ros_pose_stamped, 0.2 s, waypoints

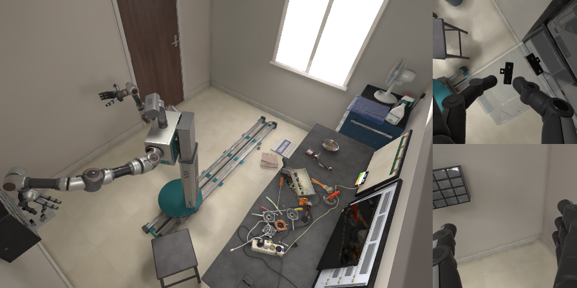R 570 -188 447, 72 69 -7, 69 -72 -5, 126, tips 0 -75 145, 23 74 147, 0 74 147, -23 74 147. L 540 704 357, -17 29 -94, 93 37 -5, 19, tips 0 19 145, 23 -102 129, 0 -18 147, -23 -102 129. Base. Camera -449 1190 1539, 7 -69 -72, -99 -13 4
right_pose: {position: {x: 0.5696, y: -0.1885, z: 0.4469}, orientation: {x: -0.685, y: -0.256, z: -0.626, w: 0.270}}
right_gripper: {position: 0.1261}
right_thumb: {thumb_x: 0.0000, thumb_y: -0.0753, thumb_z: 0.1451}
right_index: {index_x: 0.0230, index_y: 0.0736, index_z: 0.1467}
right_middle: {middle_x: 0.0000, middle_y: 0.0736, middle_z: 0.1467}
right_ring: {ring_x: -0.0230, ring_y: 0.0736, ring_z: 0.1467}
left_pose: {position: {x: 0.5395, y: 0.7039, z: 0.3569}, orientation: {x: -0.555, y: -0.814, z: -0.073, w: 0.155}}
left_gripper: {position: 0.0195}
left_thumb: {thumb_x: 0.0000, thumb_y: 0.0195, thumb_z: 0.1452}
left_index: {index_x: 0.0230, index_y: -0.1024, index_z: 0.1294}
left_middle: {middle_x: 0.0000, middle_y: -0.0177, middle_z: 0.1470}
left_ring: {ring_x: -0.0230, ring_y: -0.1024, ring_z: 0.1294}
base: {forward: 0.0000, left: 0.0000, turn_left: 0.000}

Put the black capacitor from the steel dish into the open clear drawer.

right_pose: {position: {x: 0.5696, y: -0.1886, z: 0.4468}, orientation: {x: -0.685, y: -0.256, z: -0.626, w: 0.270}}
left_pose: {position: {x: 0.5373, y: 0.6941, z: 0.3899}, orientation: {x: -0.555, y: -0.814, z: -0.074, w: 0.156}}
left_gripper: {position: 0.0224}
left_thumb: {thumb_x: 0.0000, thumb_y: 0.0214, thumb_z: 0.1452}
left_index: {index_x: 0.0230, index_y: -0.1021, index_z: 0.1301}
left_middle: {middle_x: 0.0000, middle_y: -0.0197, middle_z: 0.1470}
left_ring: {ring_x: -0.0230, ring_y: -0.1021, ring_z: 0.1300}
